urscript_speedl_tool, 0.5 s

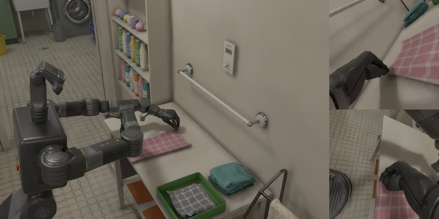R -244 1076 1487, -9 93 -34, -3 34 94, 0, tips 14 53 119, 23 53 125, 4 54 124, -12 50 121, -28 52 109. L 38 1077 1633, 52 86 -5, -79 50 36, 0, tips 13 -48 124, 22 -50 126, 4 -47 126, -12 -47 122, -27 -49 109. Base. Camera 1841, -1 50 86, 100 2 0

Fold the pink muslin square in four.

speedl(in_tool([0.007, 0.016, 0.006, 0.00, 0.00, 0.00]), a=5) # right
rq_move(255) # right
set_thumb([0.000, 0.000, 0.000]) # right
set_index([0.000, 0.000, 0.000]) # right
set_middle([0.000, 0.000, 0.000]) # right
set_ring([0.000, 0.000, 0.000]) # right
set_little([0.000, 0.000, 0.000]) # right
speedl(in_tool([-0.010, 0.015, 0.004, 0.00, 0.00, 0.00]), a=5) # left
rq_move(255) # left
set_thumb([0.000, 0.000, 0.000]) # left
set_index([0.000, 0.000, 0.000]) # left
set_middle([0.000, 0.000, 0.000]) # left
set_ring([0.000, 0.000, 0.000]) # left
set_little([0.000, 0.000, 0.000]) # left
set_base([0.000, 0.000, 0.000])
